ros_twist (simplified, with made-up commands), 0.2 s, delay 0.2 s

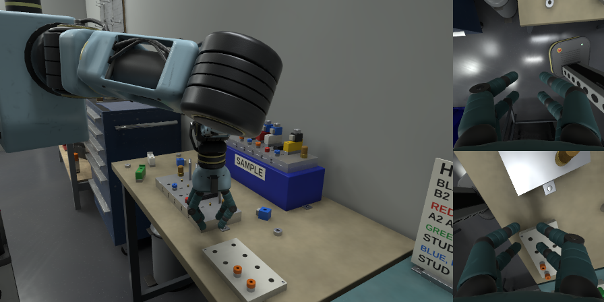R 307 -266 926, 1 1 -100, 84 -54 0, 24, tips 19 -20 131, 19 20 131, -19 21 131, -19 -20 131. L 246 450 1030, 0 0 -100, -25 -97 0, 32, tips 19 24 131, 19 -24 131, -19 -24 131, -19 24 131. Base. Camera -93 -752 1288, 64 71 -30, 74 -67 2

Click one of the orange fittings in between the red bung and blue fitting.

right_twist: {linear: {x: -0.068, y: -0.241, z: -0.013}, angular: {x: 0.01, y: 0.01, z: -0.32}}
right_gripper: {position: 0.024}
right_thumb: {thumb_x: 0.000, thumb_y: 0.000, thumb_z: 0.000}
right_index: {index_x: 0.000, index_y: 0.000, index_z: 0.000}
right_middle: {middle_x: 0.000, middle_y: 0.000, middle_z: 0.000}
right_ring: {ring_x: 0.000, ring_y: 0.000, ring_z: 0.000}
left_twist: {linear: {x: -0.001, y: -0.002, z: 0.001}, angular: {x: 0.00, y: 0.00, z: 0.00}}
left_gripper: {position: 0.032}
left_thumb: {thumb_x: 0.000, thumb_y: 0.000, thumb_z: 0.000}
left_index: {index_x: 0.000, index_y: 0.000, index_z: 0.000}
left_middle: {middle_x: 0.000, middle_y: 0.000, middle_z: 0.000}
left_ring: {ring_x: 0.000, ring_y: 0.000, ring_z: 0.000}
cmd_vel: {linear: {x: 0.000, y: 0.000}, angular: {z: 0.00}}
